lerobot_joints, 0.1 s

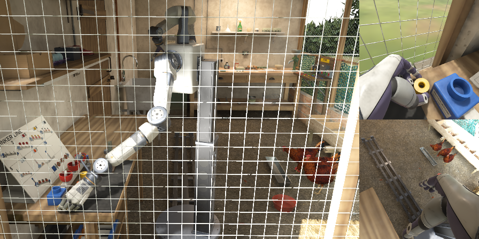R joints -17 142 51 139 -48 99 28, 300 -251 1350, 38 -8 -92, -61 -77 -18, 96, tips 15 -12 123, 21 106 124, 4 106 125, -13 107 122, -28 104 102. L joints -20 47 18 51 12 -11 110, 310 806 867, 65 9 -76, 13 -99 0, 20, tips 15 -22 124, 15 -70 126, 7 -43 74, -10 -40 66, -22 -39 60. Torso joints 894. Base. Camera -456 1618 1571, 29 -91 -31, -95 -31 1
{"right_j1.pos": -17.4, "right_j2.pos": 141.7, "right_j3.pos": 50.7, "right_j4.pos": 139.0, "right_j5.pos": -48.2, "right_j6.pos": 98.6, "right_j7.pos": 27.6, "right_grip.pos": 100, "right_thumb_x.pos": 15.0, "right_thumb_y.pos": -12.1, "right_thumb_z.pos": 123.1, "right_index_x.pos": 21.1, "right_index_y.pos": 105.6, "right_index_z.pos": 124.2, "right_middle_x.pos": 4.0, "right_middle_y.pos": 106.3, "right_middle_z.pos": 125.3, "right_ring_x.pos": -12.5, "right_ring_y.pos": 106.7, "right_ring_z.pos": 121.6, "right_little_x.pos": -28.1, "right_little_y.pos": 104.4, "right_little_z.pos": 102.2, "left_j1.pos": -20.1, "left_j2.pos": 46.8, "left_j3.pos": 17.6, "left_j4.pos": 50.8, "left_j5.pos": 12.4, "left_j6.pos": -11.4, "left_j7.pos": 109.5, "left_grip.pos": 21, "left_thumb_x.pos": 15.4, "left_thumb_y.pos": -21.7, "left_thumb_z.pos": 124.4, "left_index_x.pos": 15.4, "left_index_y.pos": -69.8, "left_index_z.pos": 125.7, "left_middle_x.pos": 6.7, "left_middle_y.pos": -43.0, "left_middle_z.pos": 73.7, "left_ring_x.pos": -9.6, "left_ring_y.pos": -40.1, "left_ring_z.pos": 65.7, "left_little_x.pos": -21.6, "left_little_y.pos": -39.0, "left_little_z.pos": 59.7, "t1.pos": 893.8, "forward.pos": 0.0, "left.pos": 0.0, "turn_left.pos": 0.0}

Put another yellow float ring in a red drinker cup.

{"right_j1.pos": -17.4, "right_j2.pos": 141.7, "right_j3.pos": 50.7, "right_j4.pos": 139.0, "right_j5.pos": -48.2, "right_j6.pos": 98.6, "right_j7.pos": 27.6, "right_grip.pos": 100, "right_thumb_x.pos": 14.9, "right_thumb_y.pos": -12.0, "right_thumb_z.pos": 123.1, "right_index_x.pos": 21.1, "right_index_y.pos": 105.6, "right_index_z.pos": 124.3, "right_middle_x.pos": 3.9, "right_middle_y.pos": 106.3, "right_middle_z.pos": 125.3, "right_ring_x.pos": -12.6, "right_ring_y.pos": 106.7, "right_ring_z.pos": 121.6, "right_little_x.pos": -28.1, "right_little_y.pos": 104.3, "right_little_z.pos": 102.2, "left_j1.pos": -20.1, "left_j2.pos": 46.8, "left_j3.pos": 17.5, "left_j4.pos": 50.8, "left_j5.pos": 12.4, "left_j6.pos": -11.4, "left_j7.pos": 109.5, "left_grip.pos": 4, "left_thumb_x.pos": 15.4, "left_thumb_y.pos": -31.5, "left_thumb_z.pos": 122.4, "left_index_x.pos": 16.4, "left_index_y.pos": -60.6, "left_index_z.pos": 122.8, "left_middle_x.pos": 6.6, "left_middle_y.pos": -43.0, "left_middle_z.pos": 70.7, "left_ring_x.pos": -9.6, "left_ring_y.pos": -40.0, "left_ring_z.pos": 62.7, "left_little_x.pos": -20.6, "left_little_y.pos": -38.9, "left_little_z.pos": 56.7, "t1.pos": 893.8, "forward.pos": 0.0, "left.pos": 0.1, "turn_left.pos": 0.0}
